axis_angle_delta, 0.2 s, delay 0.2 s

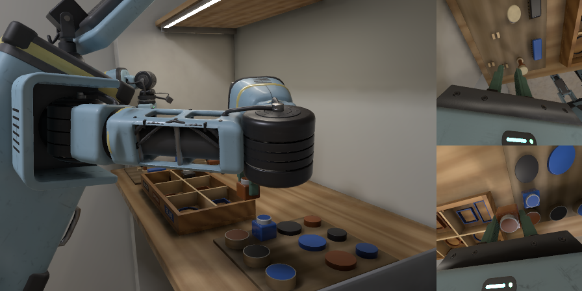R 424 -284 108, 0 0 -100, -23 -97 0, 41. L 491 353 155, 0 0 -100, -64 -77 0, 24. Base. Camera -85 -843 358, 59 78 -19, 79 -61 -4

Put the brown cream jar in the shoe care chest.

right position: 1.9 9.6 0.6; rotation: 0.84 -0.54 0.06 0.2; gripper: 3.0
left position: 0.0 0.0 0.0
base: 0.0 0.0 0.0
